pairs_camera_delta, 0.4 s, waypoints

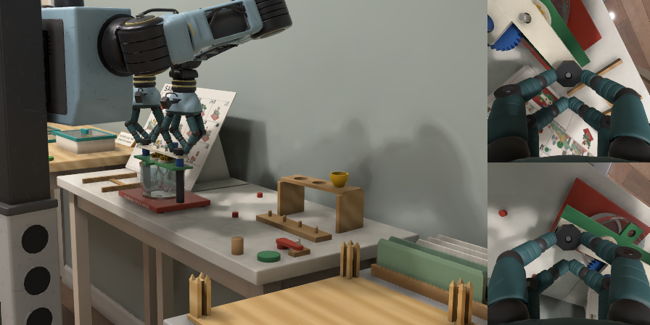R -147 -40 1747, -2 98 18, -89 -10 45, 24, tips 19 -20 131, 19 20 131, -19 6 126, -19 -6 126. L -258 -68 1907, 2 99 17, -100 1 8, 24, tips 18 19 131, 19 -20 131, -19 -6 126, -19 5 127. Base. Camera 430, 0 -98 -18

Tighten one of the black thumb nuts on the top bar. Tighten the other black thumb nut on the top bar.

R: position x=+1 y=+0 z=-1 grip=+10 thumb thumb_x=+0 thumb_y=-6 thumb_z=+0 index index_x=+0 index_y=+6 index_z=+0 middle middle_x=+0 middle_y=+6 middle_z=+0 ring ring_x=+0 ring_y=-6 ring_z=+0 | L: position x=+0 y=-2 z=-1 rotation rx=-0.1 ry=+0.0 rz=+0.0 grip=+10 thumb thumb_x=+0 thumb_y=+6 thumb_z=+1 index index_x=+0 index_y=-5 index_z=+0 middle middle_x=+0 middle_y=-6 middle_z=+1 ring ring_x=+0 ring_y=+6 ring_z=+0 | base forward=+0 left=+0 turn_left=+0.0
